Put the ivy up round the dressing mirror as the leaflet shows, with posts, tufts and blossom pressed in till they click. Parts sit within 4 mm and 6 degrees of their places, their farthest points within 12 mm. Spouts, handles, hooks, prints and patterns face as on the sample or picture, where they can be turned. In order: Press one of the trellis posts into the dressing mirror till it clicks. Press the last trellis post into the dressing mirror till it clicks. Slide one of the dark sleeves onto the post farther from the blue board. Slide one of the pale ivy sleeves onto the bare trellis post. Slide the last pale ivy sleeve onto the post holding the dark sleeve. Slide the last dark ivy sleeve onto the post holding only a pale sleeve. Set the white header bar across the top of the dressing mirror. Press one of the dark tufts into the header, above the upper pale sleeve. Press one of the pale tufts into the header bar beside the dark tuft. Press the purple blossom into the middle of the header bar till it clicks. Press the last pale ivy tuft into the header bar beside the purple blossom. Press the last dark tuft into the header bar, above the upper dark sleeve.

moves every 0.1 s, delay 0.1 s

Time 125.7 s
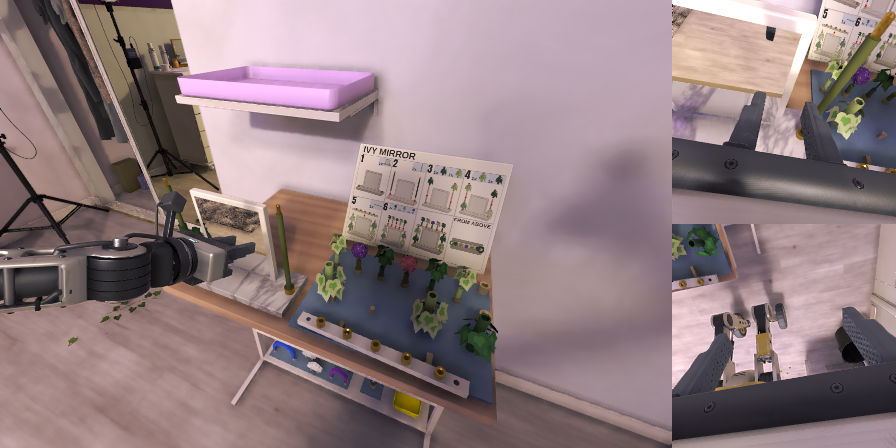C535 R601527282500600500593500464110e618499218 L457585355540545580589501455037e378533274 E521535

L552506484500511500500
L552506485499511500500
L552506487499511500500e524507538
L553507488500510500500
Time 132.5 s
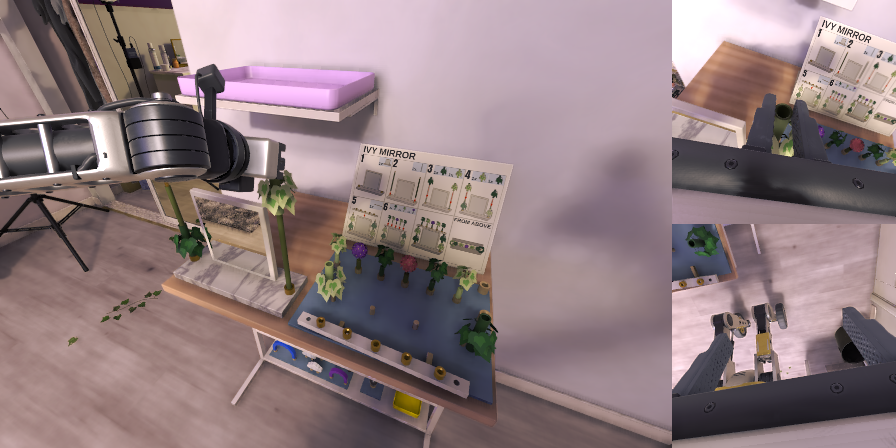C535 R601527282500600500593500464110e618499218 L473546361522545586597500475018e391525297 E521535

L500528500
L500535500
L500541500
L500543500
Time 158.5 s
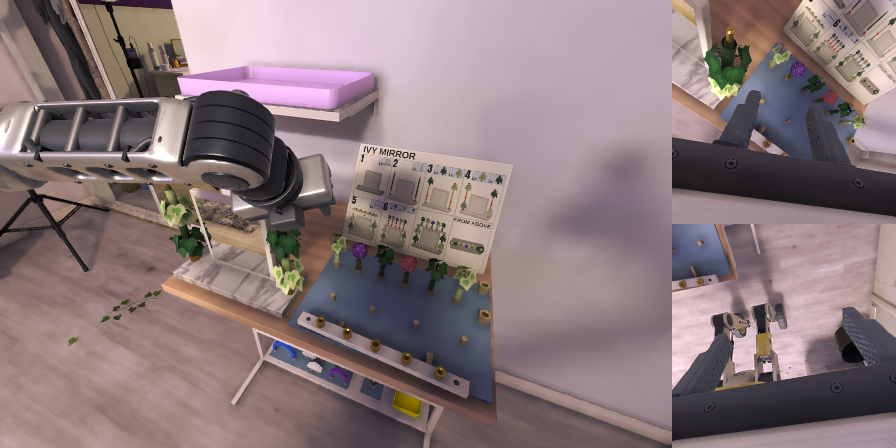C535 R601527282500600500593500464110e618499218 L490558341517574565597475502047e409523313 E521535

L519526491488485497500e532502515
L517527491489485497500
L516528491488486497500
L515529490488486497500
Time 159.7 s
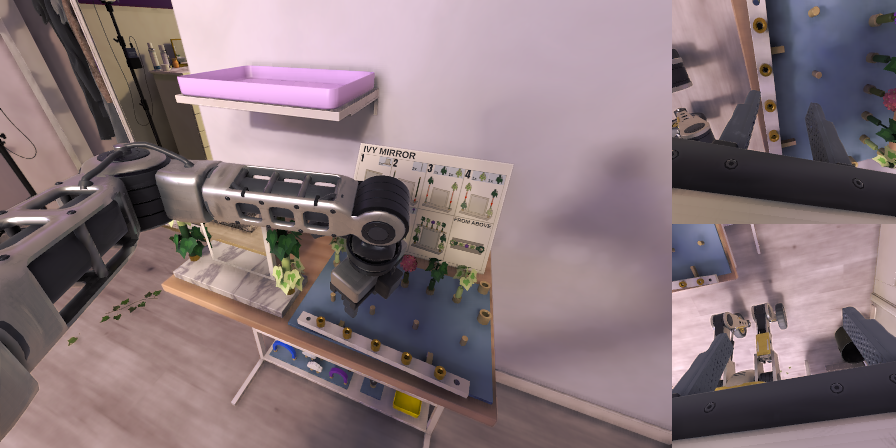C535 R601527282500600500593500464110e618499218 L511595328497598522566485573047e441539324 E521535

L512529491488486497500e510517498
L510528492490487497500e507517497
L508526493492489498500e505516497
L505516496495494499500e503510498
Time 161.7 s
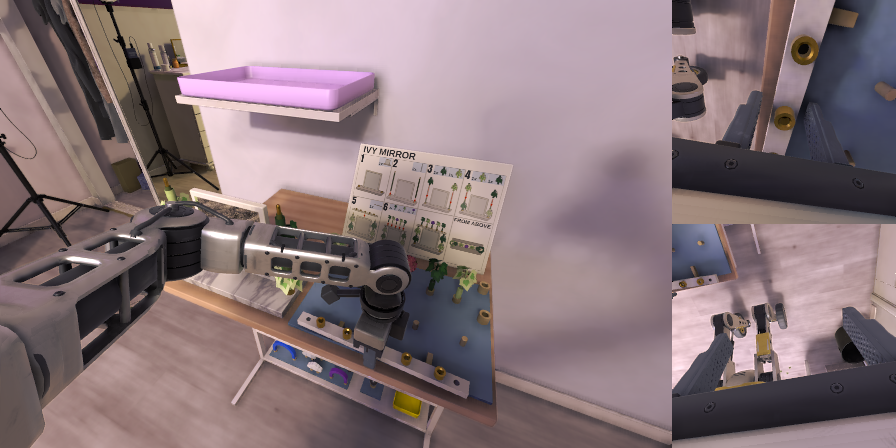C535 R601527282500600500593500464110e618499218 L517623323500600501544500590028e446555321 E521535

hold
hold
L500500500500500500494
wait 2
L499492501
L497484501
L492476501
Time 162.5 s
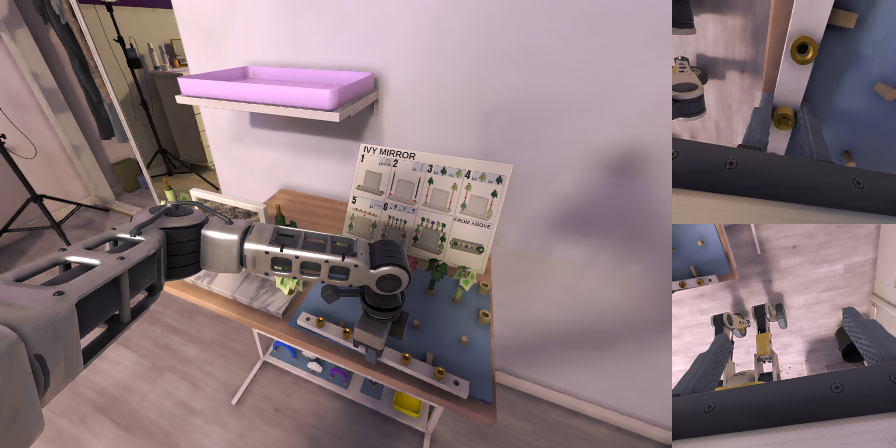C535 R601527282500600500593500464110e618499218 L517622323500600501544500590023e446555321 E521535

L486471502
L481464503
L477458504499499501500e477477502
L475455505e477473501
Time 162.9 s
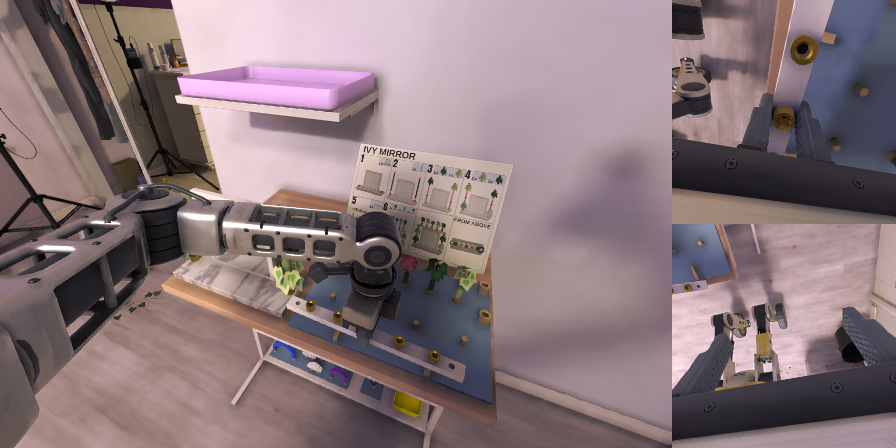C535 R601527282500600500593500464110e618499218 L512609324500600501544499590023e439549322 E521535

L474454505500499500500
L473455506
L471456509
L469459512
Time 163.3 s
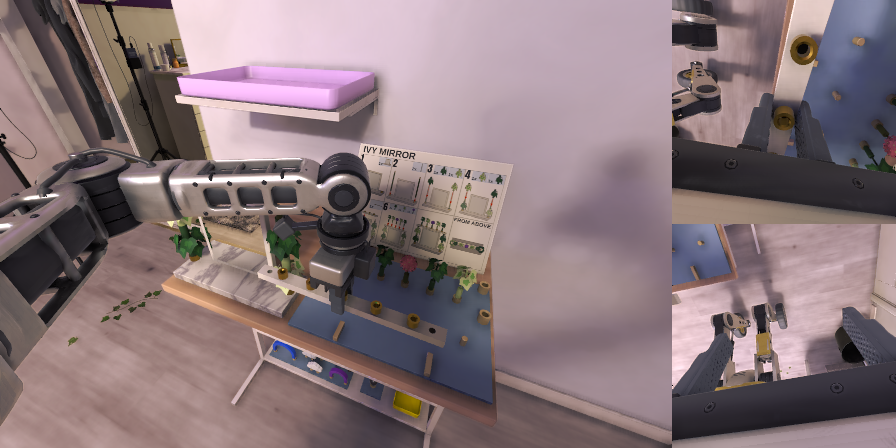C535 R601527282500600500593500464110e618499218 L500589326500600501542499591023e428538322 E521535

L467462515500499501500
L465466519
L464470524499499500500
L462476527
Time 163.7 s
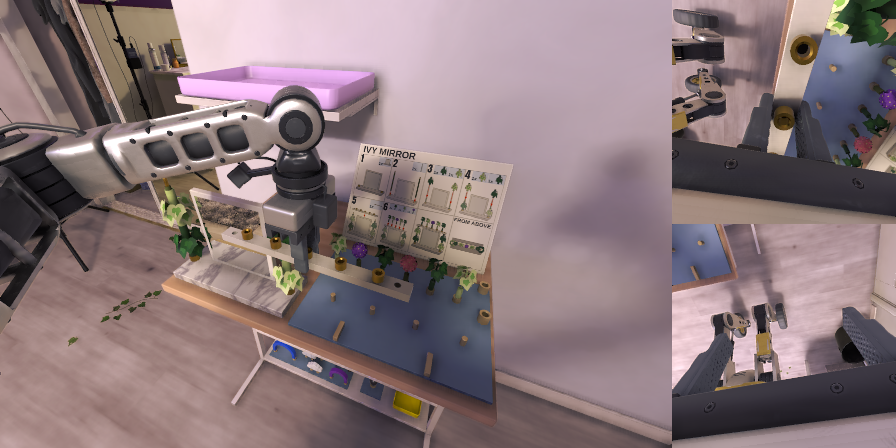C535 R601527282500600500593500464110e618499218 L486573333500600501542499591023e417531318 E521535

L461480530500499501500
L461484532e484493490
L461487534e485494490
L461491535501499500500
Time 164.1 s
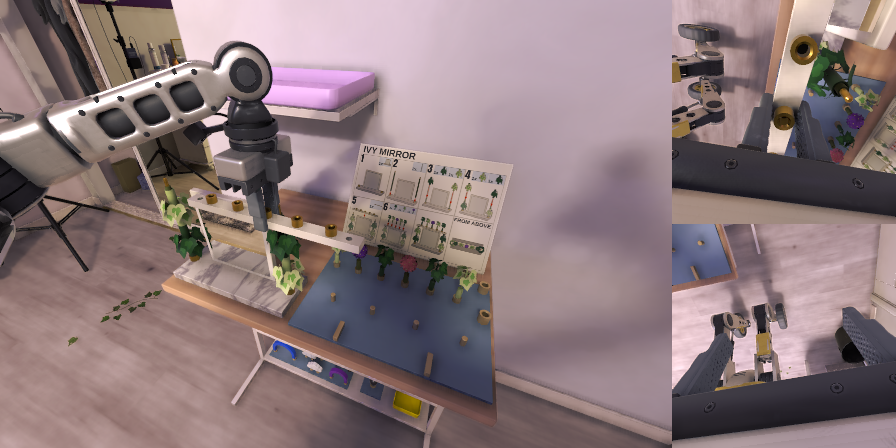C535 R601527282500600500593500464110e618499218 L469564346500600500541501591023e408529313 E521535

L461494536
L462495536
L465496535
L470497531500499500500
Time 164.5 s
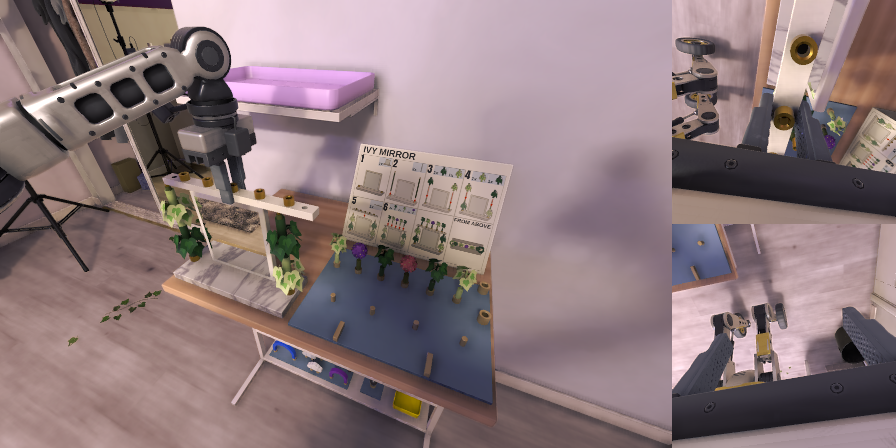C535 R601527282500600500593500464110e619499218 L452561361500600500540500592023e405528311 E521535

L476499525
L483503518
L489506512501500501500
L495505506
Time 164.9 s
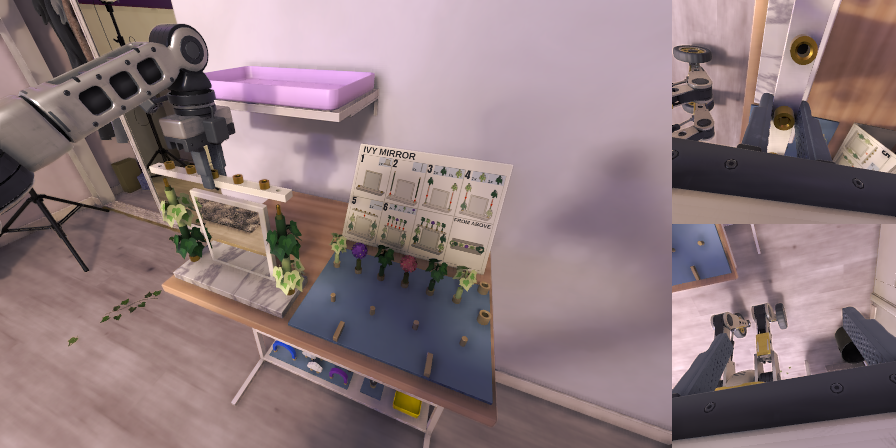C535 R601527282500600500593500464110e618499218 L440561372500600499539500592023e408528312 E521535

hold
hold
hold
L501503500
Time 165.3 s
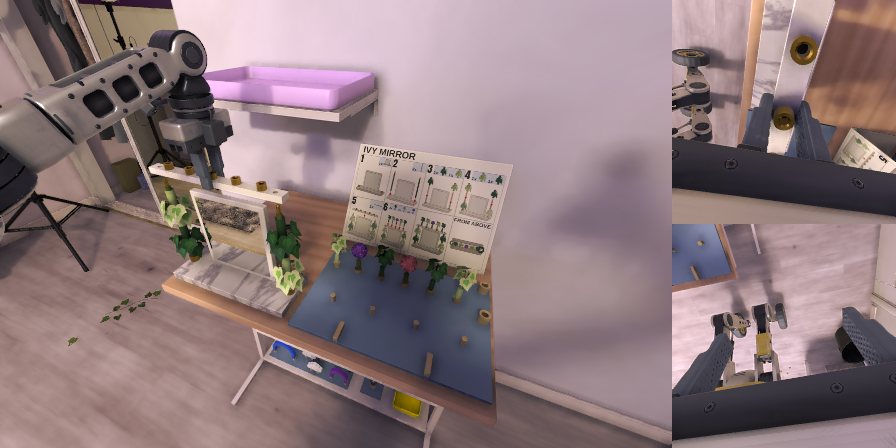C535 R601527282500600500593500464110e618499218 L440562373500600500539500592023e408528312 E521535

L502506500
L501507500
L500507500501499500500
L500507500
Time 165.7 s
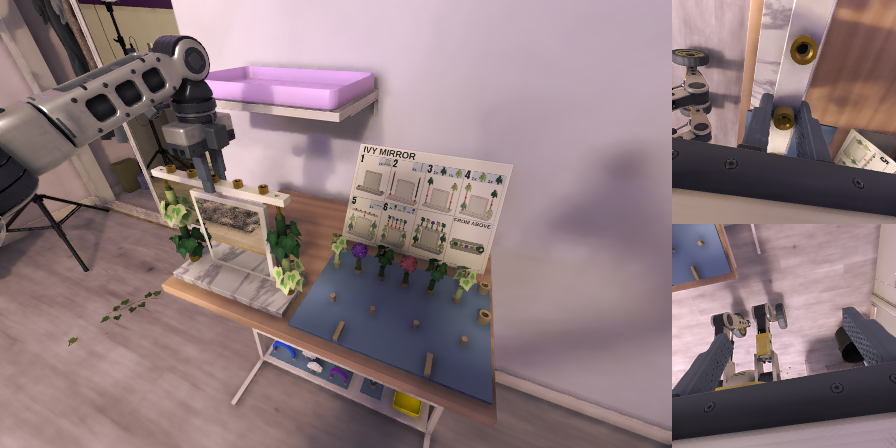C535 R601527282500600500593500464110e618499218 L440564373500600500539500592023e408529312 E521535

L500507500500500500500
L500509500
L500513500
L499517500e497502498
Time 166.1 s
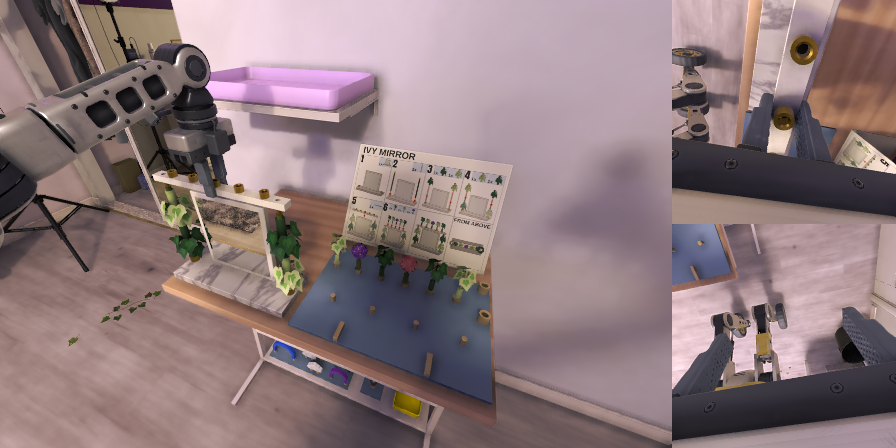C535 R601527282500600500593500464110e618499218 L440566374500600501539499592023e407530312 E521535

L498519499498500500500
L498516499
L498516499
L498517499498500502500
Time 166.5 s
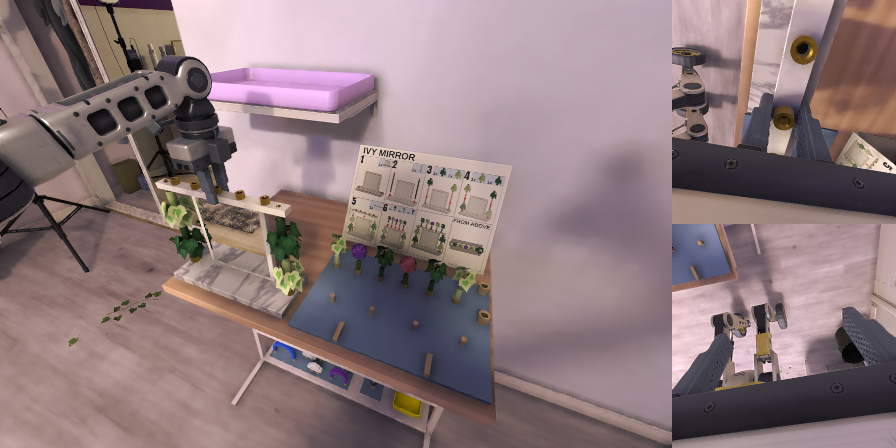C535 R601528282500600500593500464110e618500218 L440570374501600501539499592023e406530312 E521535

L498516499
L499510500499500502500
L499505500499500501500
L500504500500500501500
L500503500
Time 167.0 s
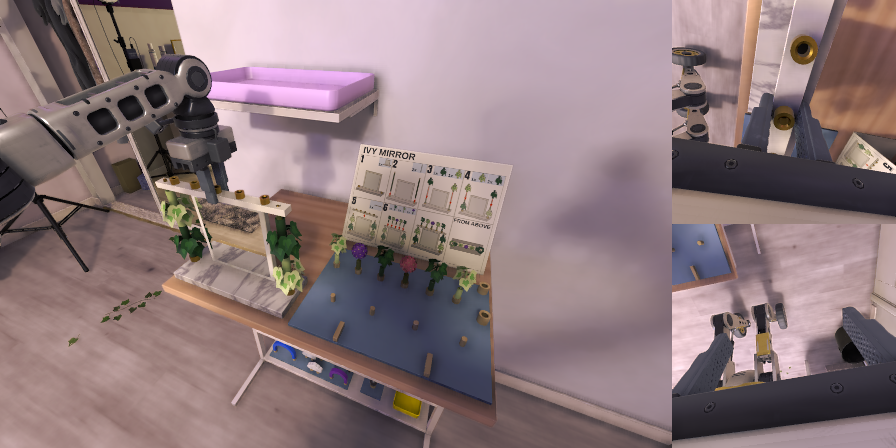C535 R601528282500600500593500464110e619500218 L440569374501600500539499592023e406530312 E521535

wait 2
L499505500500500502500
L498506500500500503500
L497510500500500505500
L496514500500500506500
L496517500500500507500
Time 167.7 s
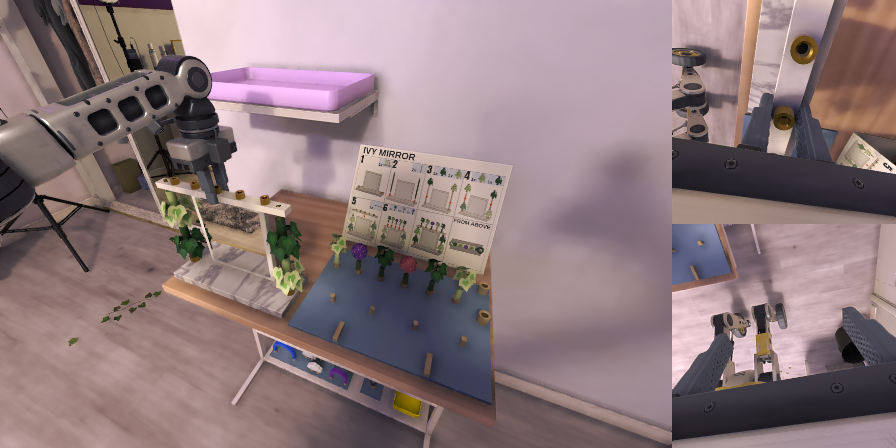C535 R601528282500600500593500464110e618500218 L440569374500600501539499592023e406530312 E521535

L495519500500500507500
hold
L495518500
L497513500499500502500
L498508500499500500500
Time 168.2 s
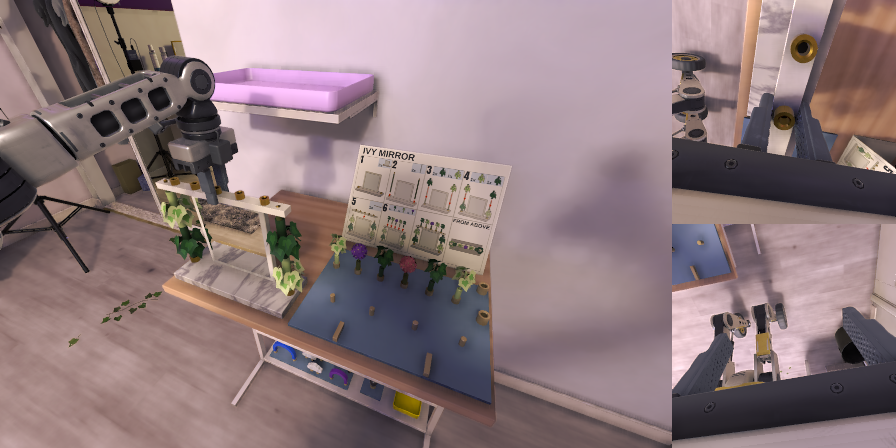C535 R600528282500600500593500464110e618500218 L440570374498600502539499592023e406531312 E521535

L498507500
hold
hold
hold
L498508500499500501490
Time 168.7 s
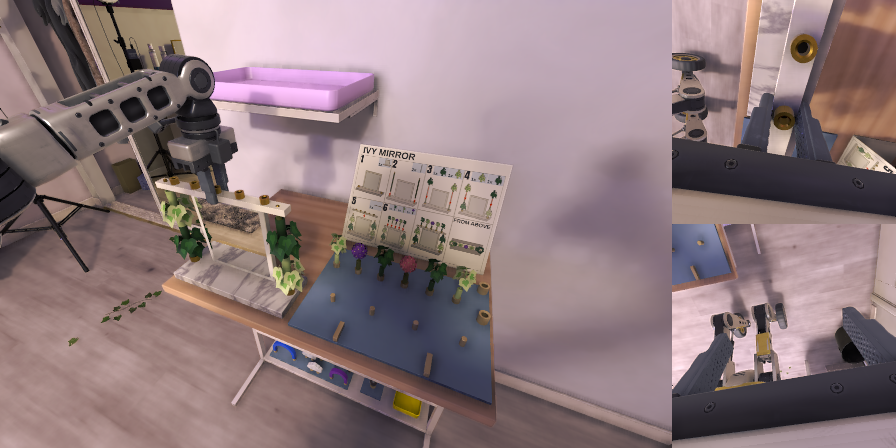C535 R601528282500600500593500464110e618500218 L440569374498600502539499592022e406530312 E521535

L498510500499500502500
L497515499499500503500
L496521499
L495525499498500504500
L495528499
hold
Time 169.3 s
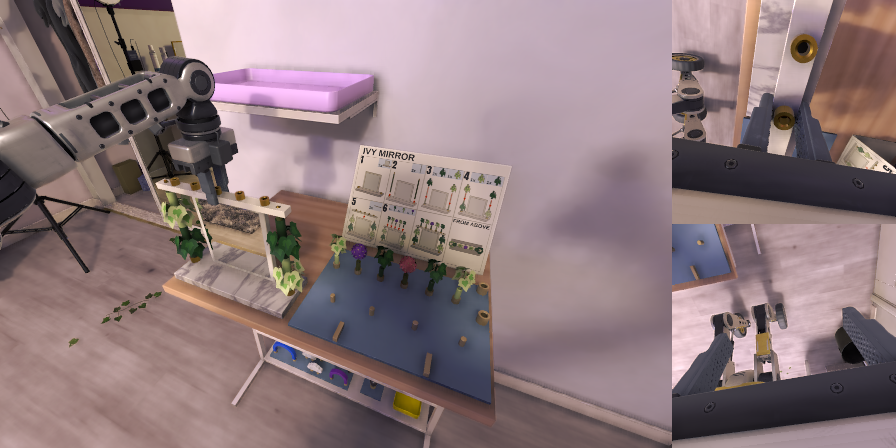C535 R600528282500600500593500464110e618500219 L440570374498600503539499592022e406531313 E521535

L495527499
L496520500498500503500
L497512500
L498507500499500502500
L499503500500500502500
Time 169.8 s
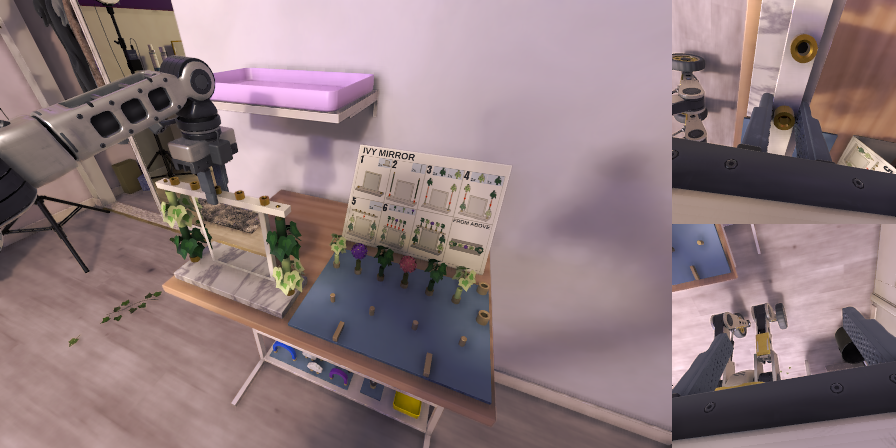C535 R601528282500600500593500464110e618500218 L440569374497600502539499592022e406531312 E521535

hold
L499502500
hold
hold
L499502500500500502524
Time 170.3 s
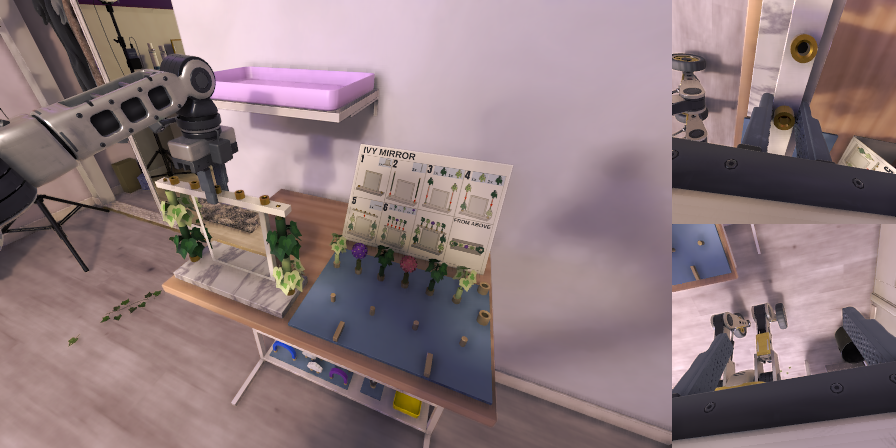C535 R601527282500600500593500464110e618499218 L440569373497600502539500592022e406531312 E521535

hold
hold
hold
hold
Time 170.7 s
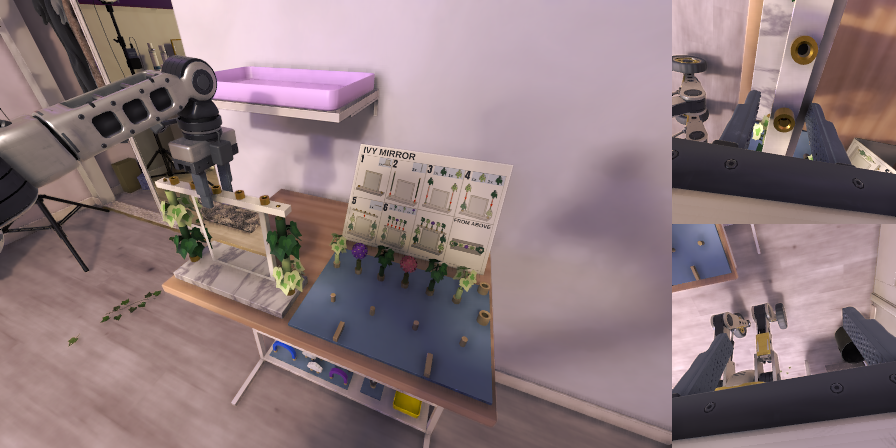C535 R601527282500600500593500464110e618499218 L440570373496600501539500592046e407531312 E521535

hold
L512500495
L525499490
L533499486e506497503
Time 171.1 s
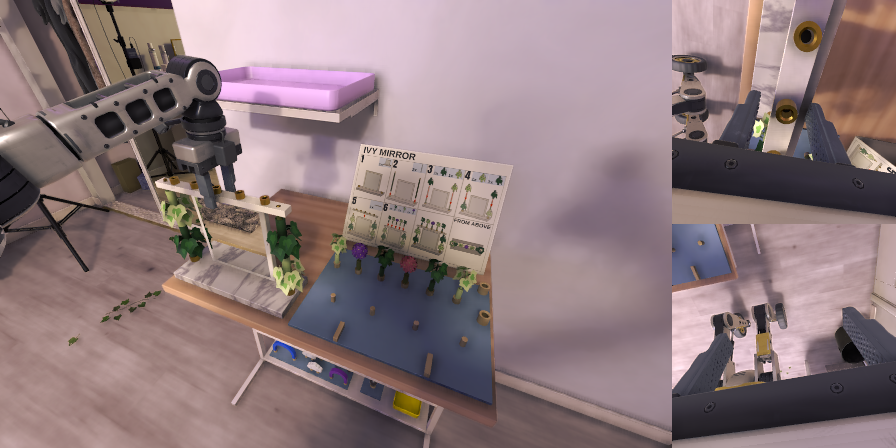C535 R601527282500600500593500464110e619500218 L443570372496600502539500592046e407531312 E521535

L536499485
L535498485
L533498486500500499500
L529499488
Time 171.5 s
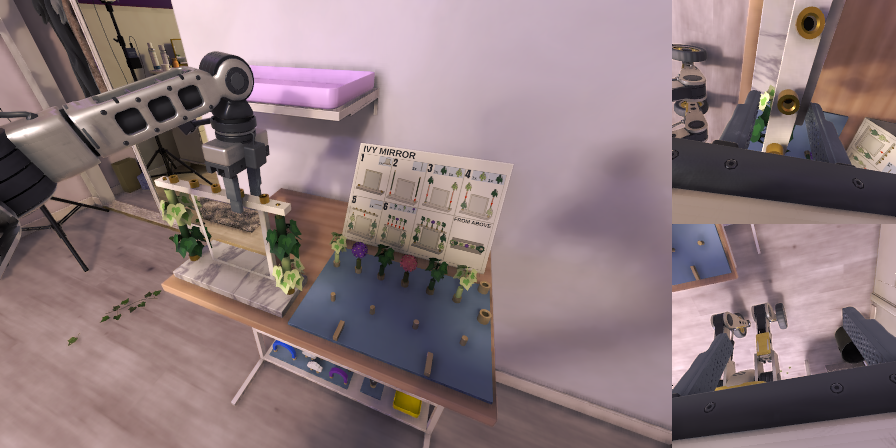C535 R601527282500600500593500464110e618499218 L458568366495600502539500592046e411529314 E521535

L523499490
L513499494
hold
hold
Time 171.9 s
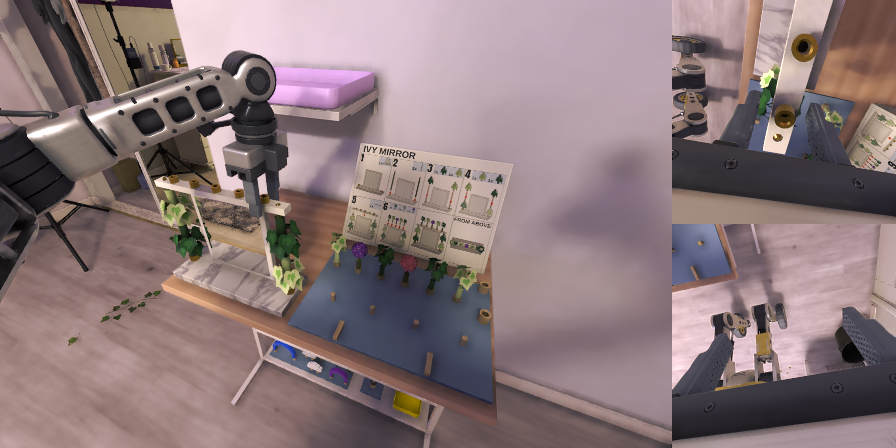C535 R601527282500600500593500464110e618499218 L466568362496600502539500592046e414529316 E521535

hold
L500500500500500500460
L500500501500500500460
L500500501500500500466
L500502500
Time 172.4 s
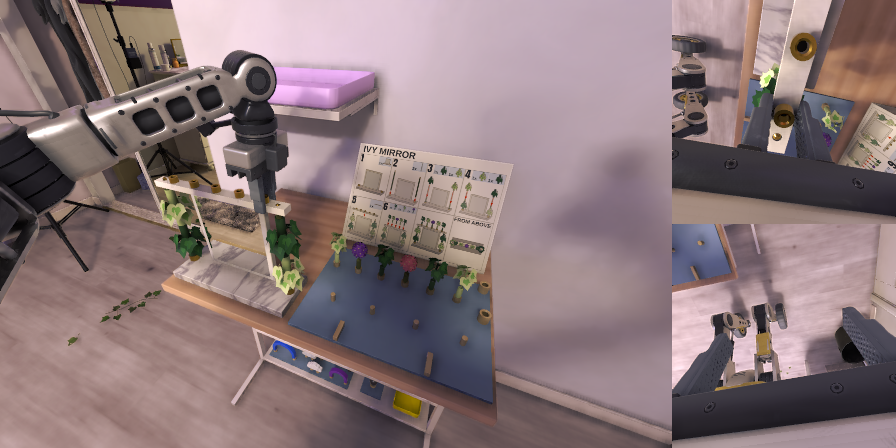C535 R601527282500600500593500464110e618499218 L466568362496600502539500592022e415529317 E521535

L500508500
L499515500499500501500
L498521499
L497527499497500501500
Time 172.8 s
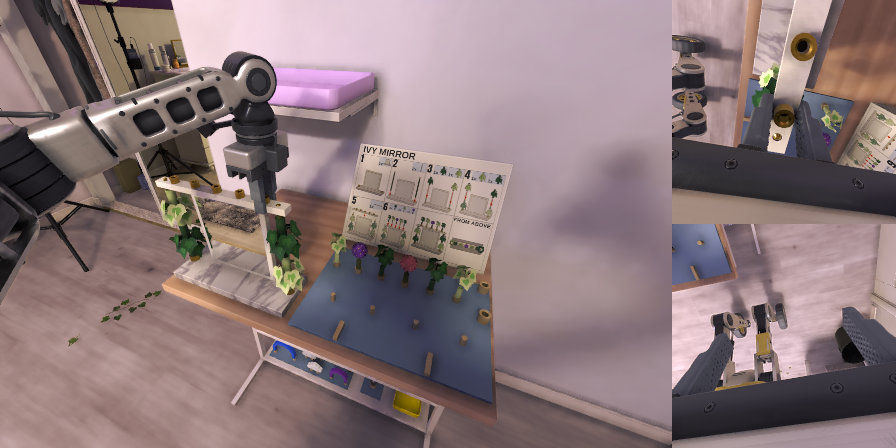C535 R601527282500600500593500464110e618499218 L466568363496600503539499592022e414530317 E521535

L497529499
L497527499
hold
L498526500
L499519500497500500500
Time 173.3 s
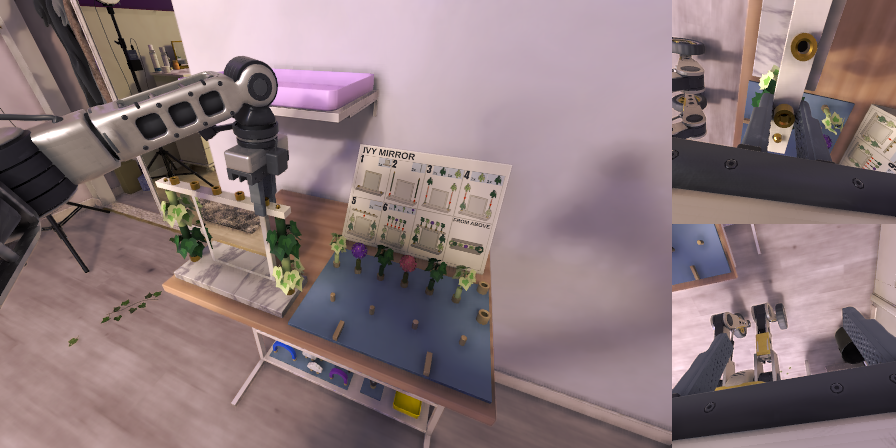C535 R601527282500600500593500464110e618499219 L466569363495600503539499592022e414530318 E521535

L500511500498500500500
L500506500499500499500
L500502500
hold
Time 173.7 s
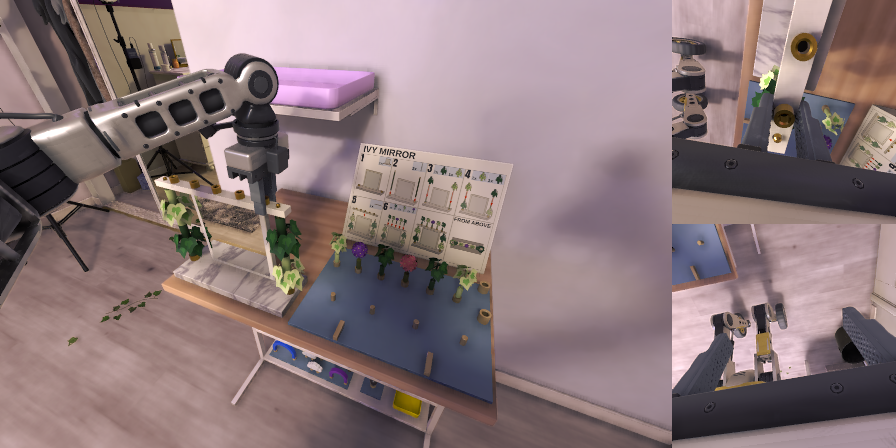C535 R601527282500600500593500464110e618499218 L466568362495600502539500592022e415530317 E521535

L501501501
hold
hold
L500501500500501499524
hold
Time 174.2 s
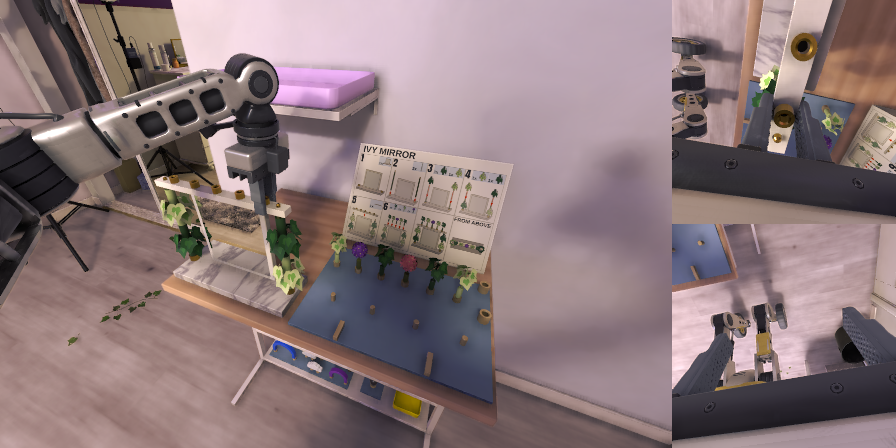C535 R601527282500600500593500464110e618499218 L466569362495600502539500592022e415530317 E521535

L500501500
hold
hold
hold
L500490500
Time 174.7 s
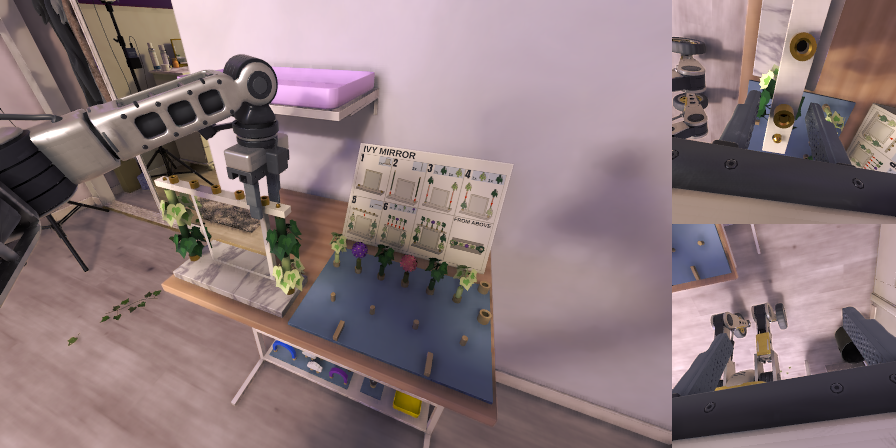C535 R601527282500600500593500464110e618499218 L466569362496600502539500592046e414530317 E521535

L500479500e503488501
L500471501503503501500
L501470501506506503500e503482500
L507474499507508504500e505480500
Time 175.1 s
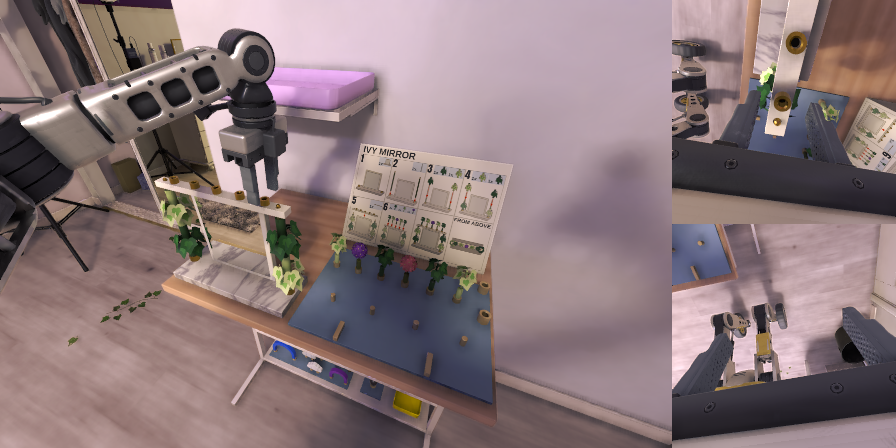C535 R601527282500600500593500464110e618499218 L466560363495600505542497591046e415527317 E521535

L515478497507509505500e509480501
L525484495508511506500e515480503
L533490493510512506500e519485505
L537500492511513506500e520492506
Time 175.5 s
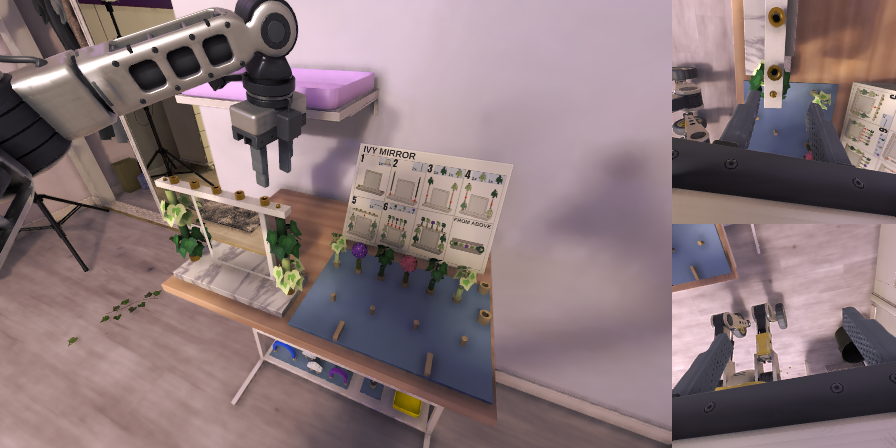C535 R601527282500600500593500464110e618499218 L474551361488598518556491583046e419518317 E521535

L538510493511513506500
L536518495511513506500
L533525497511513506500
L529529499511513506500
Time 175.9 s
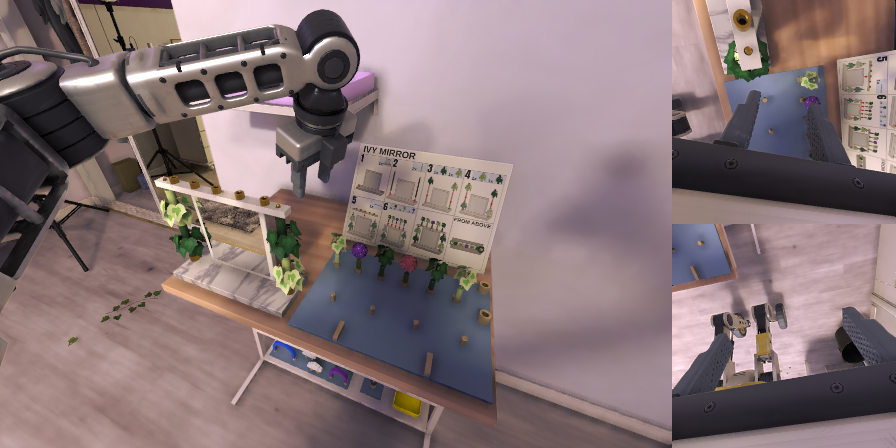C535 R601527282500600500593500464110e618499218 L490556358485592537572484568046e428516320 E521535

L527531500511513506500
L525532500511513506500
L524534500511514507500
L522535501511514506500e519511504
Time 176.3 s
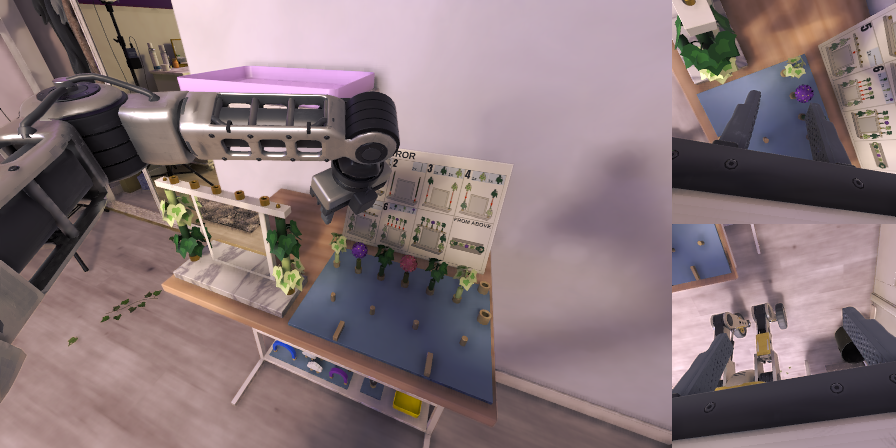C535 R601527282500600500593500464110e618499218 L502570358486582555585482549046e437521323 E521535

L521536502511513506500e518513503
L520536502511513506500e518520503
L519537501511513506500e518525503
L518536501511513506500e518521501
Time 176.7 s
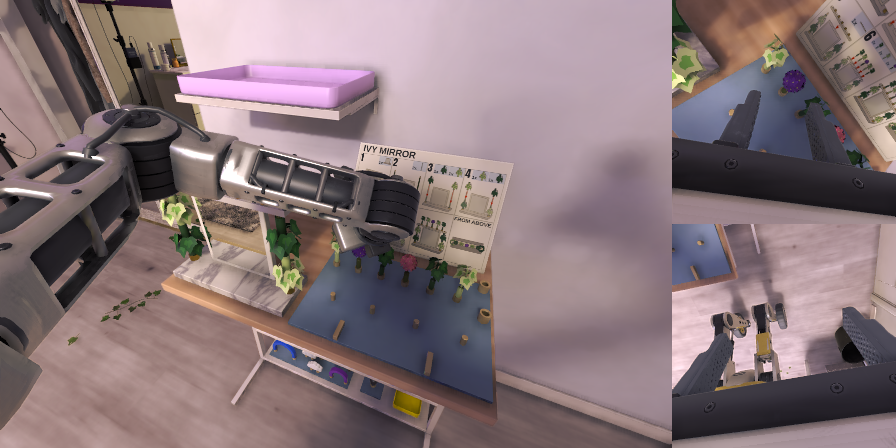C535 R601527282500600500593500464110e618500218 L511585359491571570595485528046e445528324 E521535

L518537501511514506500
L518537503511513507500
L518536503511513506500
L517535503511513506500
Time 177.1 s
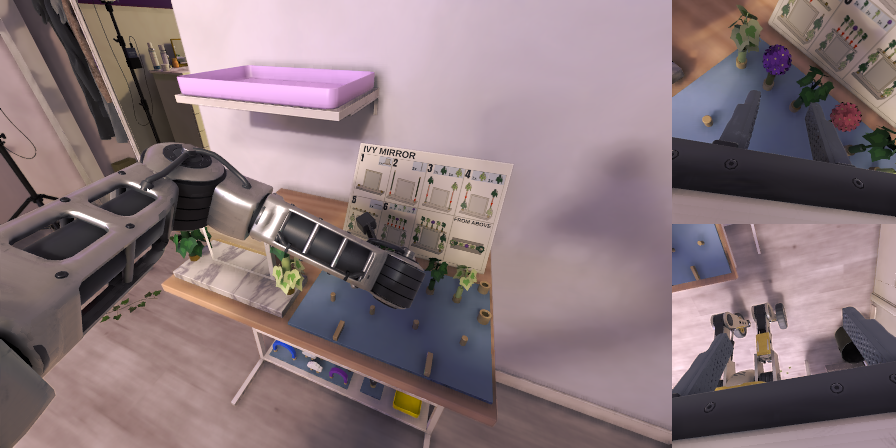C535 R601527282500600500593500464110e618499218 L519602360499558582599492507046e454537324 E521535

L515532505510512505500
L512525508507509504500
L509518509505506503500
L505510506503504502500
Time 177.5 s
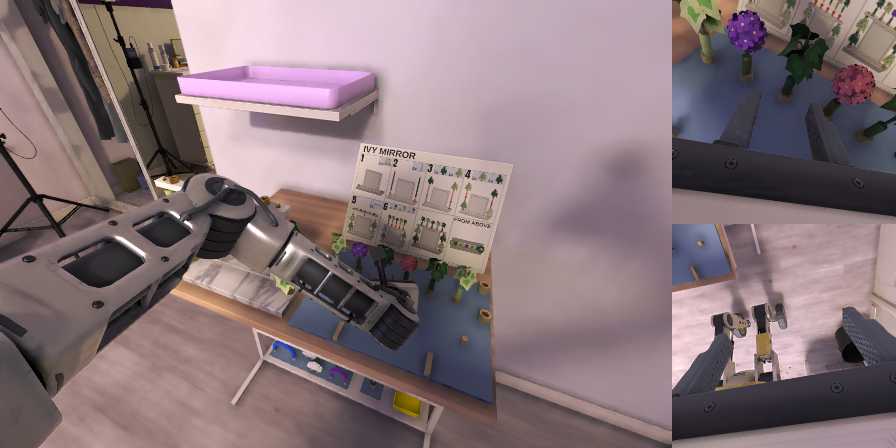C535 R601527282500600500593500464110e618499218 L525614363509547588600499491046e461546322 E521535

hold
hold
hold
L501502509500499500482
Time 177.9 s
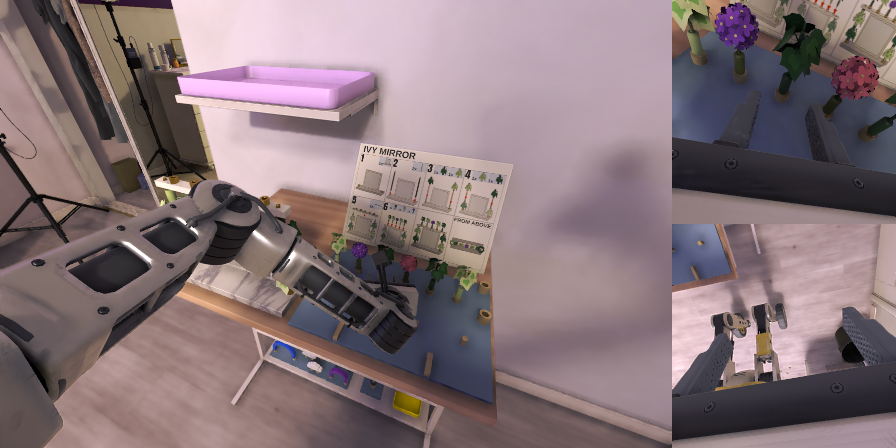C535 R601527282500600500593500464110e618499218 L526616364510545588599500488046e463548322 E521535

L502505518
L503507521
L502506520500500499500
L501505517e505501499
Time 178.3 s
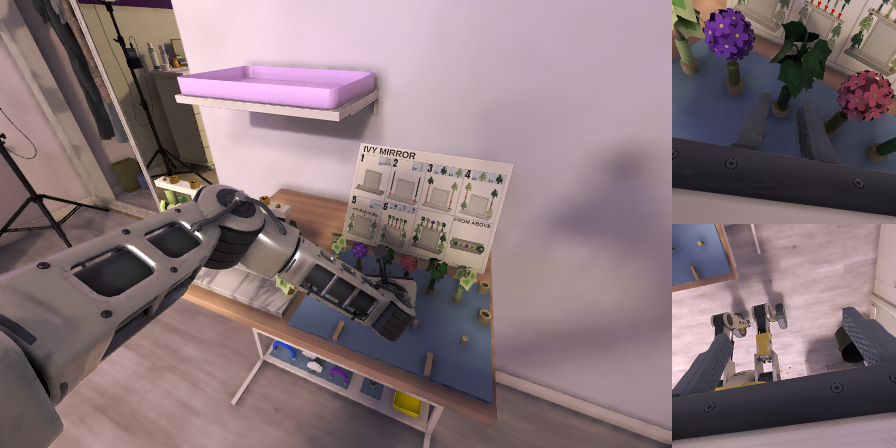C535 R601527282500600500593500464110e618499218 L527618371510545589599500489028e464549321 E521535

L501503513
L501501508
hold
hold
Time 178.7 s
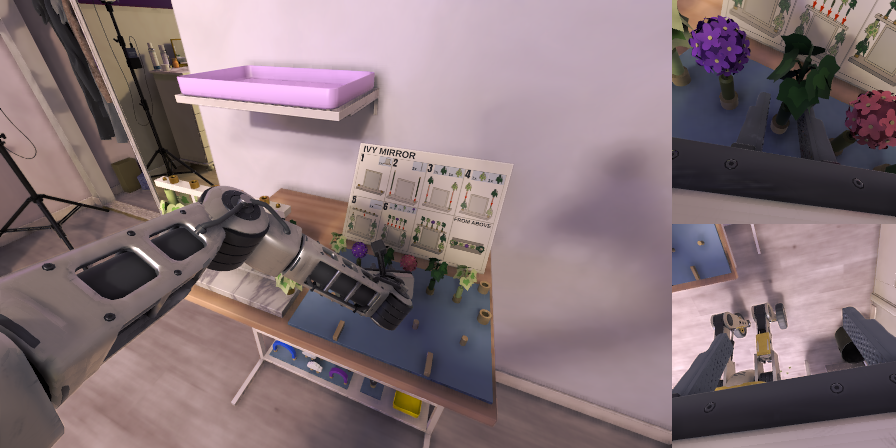C535 R601527282500600500593500464110e618499218 L527619376510545589599500489028e465550321 E521535

hold
L500500500500500500480
hold
hold
L500500500500500500496
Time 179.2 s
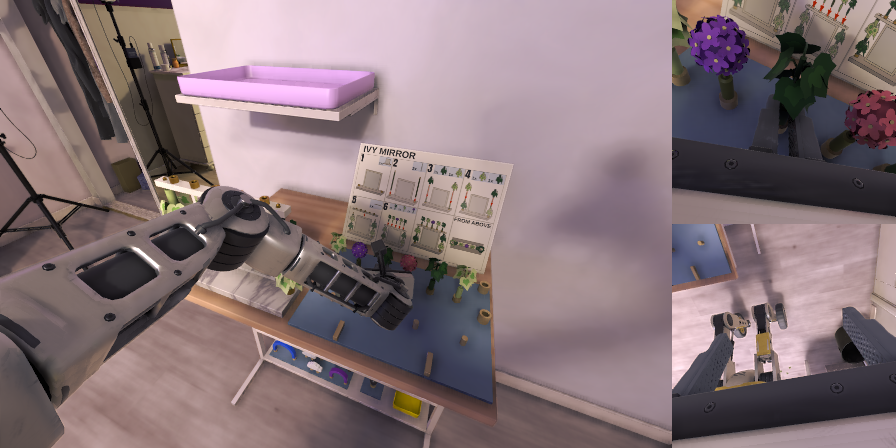C535 R601527282500600500593500464110e618499218 L527619376510545589599500489011e465550321 E521535

hold
hold
L500500500500500500504
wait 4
L500499499501500501500
L501498499503500501500
L501496499
L500492500
L500488500
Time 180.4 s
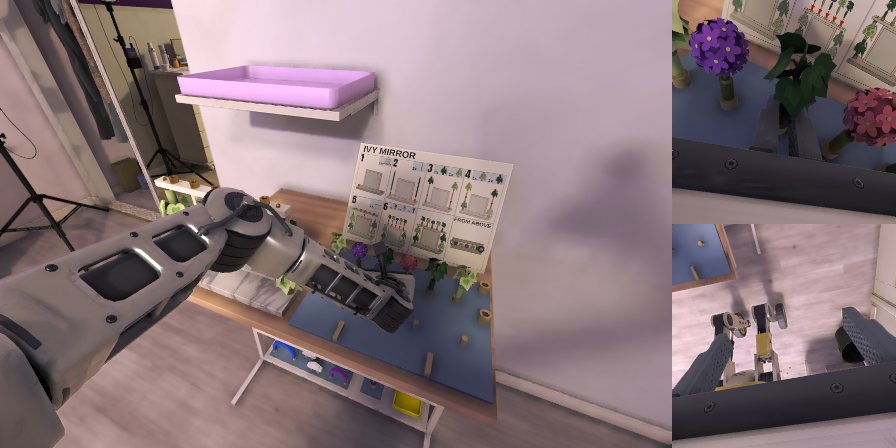C535 R601527282500600500593500464110e618499218 L527618375509543590599501489011e466550321 E521535

L500487500
L500492500
hold
L500500500
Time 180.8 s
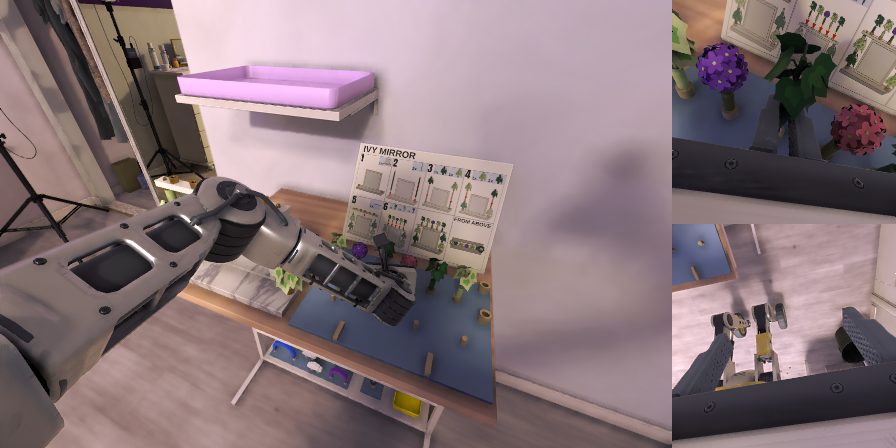C535 R601527282500600500593500464110e618499218 L527614375510543590599501489011e464547322 E521535

hold
L500499500
L498494498
L495487495
L492479493
L490473492
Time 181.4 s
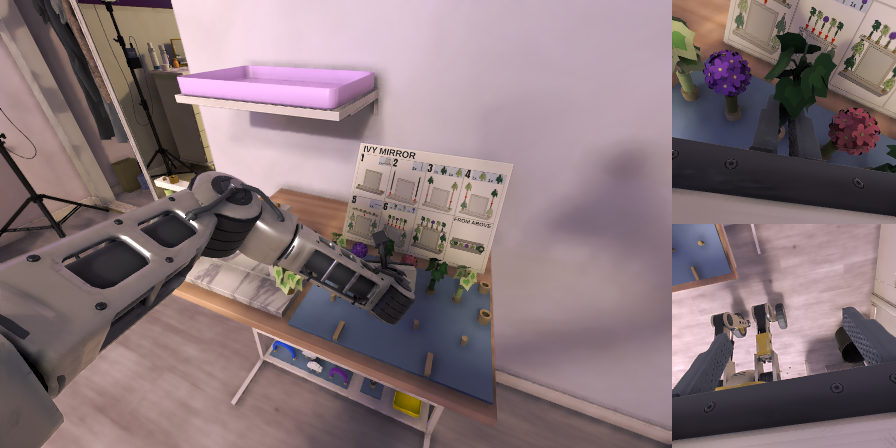C535 R601527282500600500593500464110e618499218 L526611374510543590599501489011e463545322 E521535

L486466491
L481460489
L477457489e472467502
L474456491
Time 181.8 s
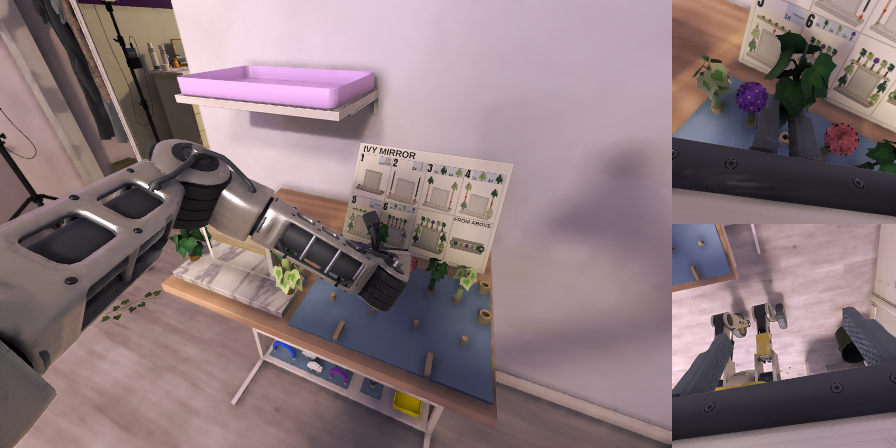C535 R601527282500600500593500464110e618499218 L520596370510543590599501489011e453535325 E521535

L470458494
L467460497
L464462501
L461466504
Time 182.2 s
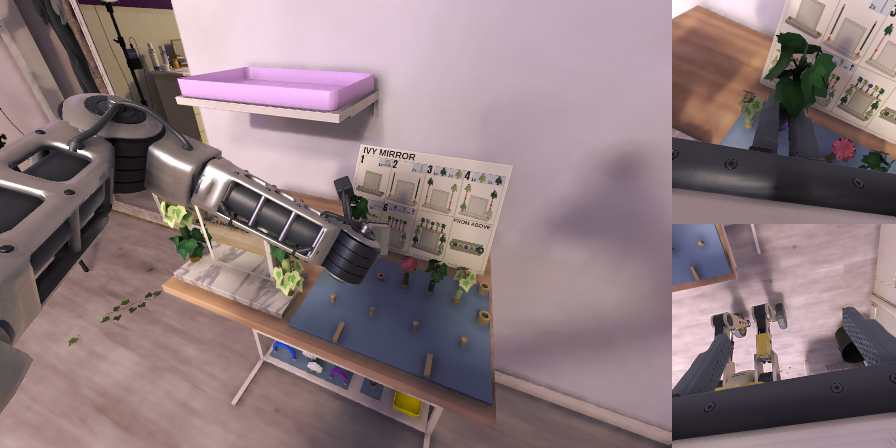C535 R601528282500600500593500464110e619500218 L508579367510543590599501489011e438523323 E521535

L457472507
L455476511
L454480514e451494474
L453483516e453505472
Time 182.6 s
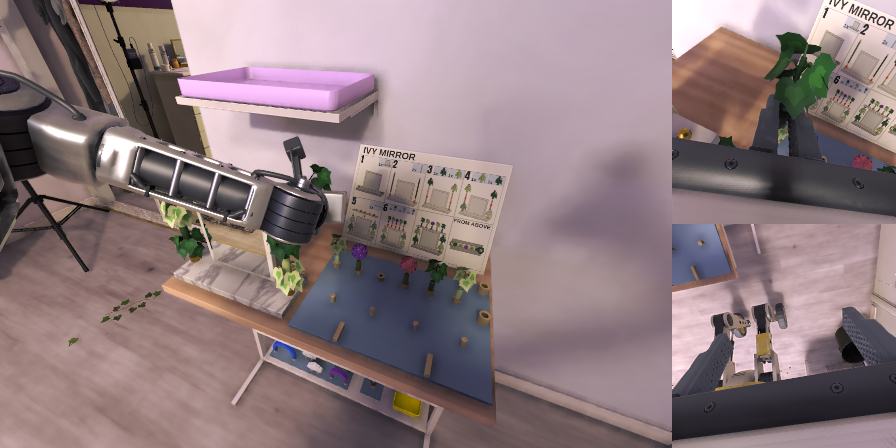C535 R601528282500600500593500464110e619500218 L489566370510543590599501489011e417517316 E521535

L453485516e453515470
L452485517
L452485516
L452486515
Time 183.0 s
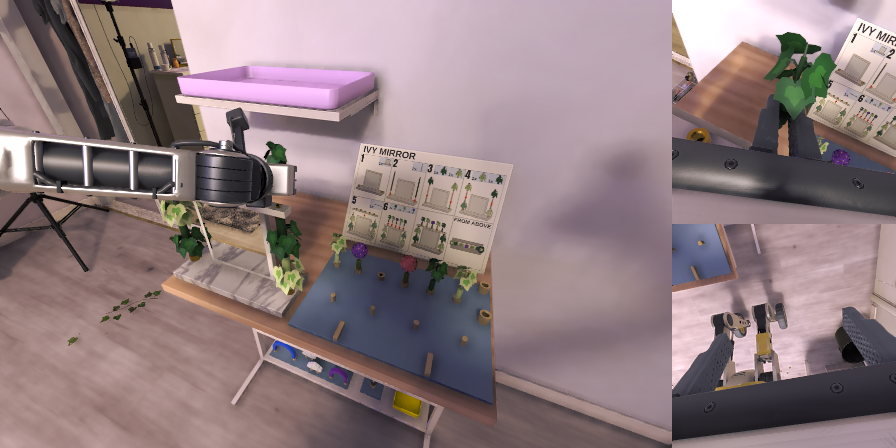C535 R601527282500600500593500464110e619499218 L469558377510543590599501489011e397520303 E521535

L451487513
L450487511
L449490509
L449494507
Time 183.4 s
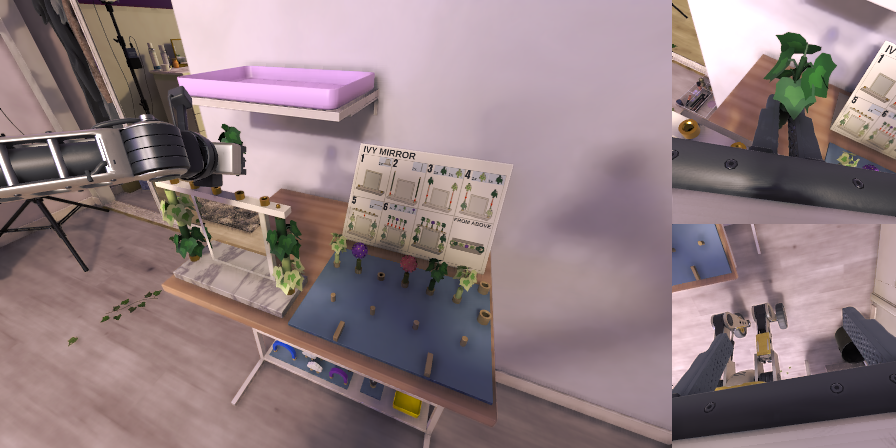C535 R601527282500600500593500464110e618499218 L447552382510543590599500489011e385527289 E521535

L450497507
L452500506
L459501505
L467503504
